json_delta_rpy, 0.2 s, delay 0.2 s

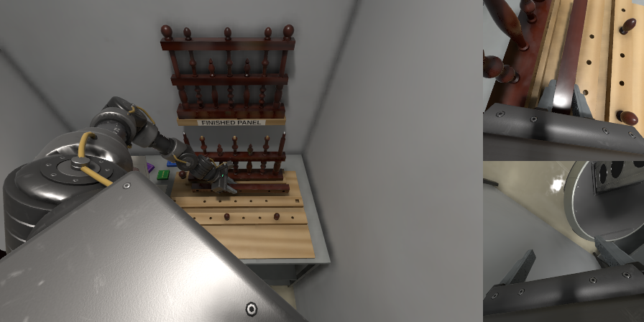R 10 -298 622, 1 2 -100, 1 100 2, 110. L 463 379 845, 41 -44 -80, -78 -62 -6, 28. Base. Head 39 50. Camera 111 49 1609, 50 41 -77, 63 -78 0

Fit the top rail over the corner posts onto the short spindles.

{"left": {"position": {"x": -0.9, "y": 1.4, "z": 25.8}, "rotation": {"roll": 5.5, "pitch": -6.1, "yaw": -0.2}, "grip": 0.00}}
